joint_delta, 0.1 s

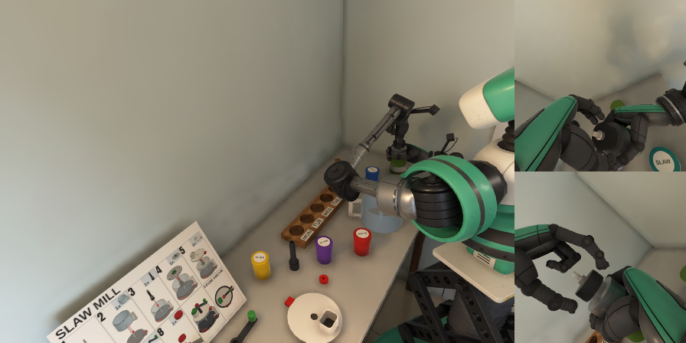R joints -6 13 -4 122 73 -35 33, 464 -58 1044, 20 98 0, 98 -20 5, 14, tips 15 30 122, 21 65 123, 5 53 124, -12 56 119, -27 70 109. L joints 74 15 -59 103 54 -87 31, 460 -88 1093, 1 0 -100, -74 68 -1, 56, tips 15 -12 124, 23 -82 126, 6 -83 125, -10 -40 66, -21 -39 60. Torso joints 298. Base. Camera -343 732 1692, 81 -23 -53, -35 -92 -14

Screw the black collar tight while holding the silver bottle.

R500500500501498499502486t502528490i500487497m500496498r500499500l501497500 L492503509498510506499497t500497500i500503500m500503500r500500500l500500500
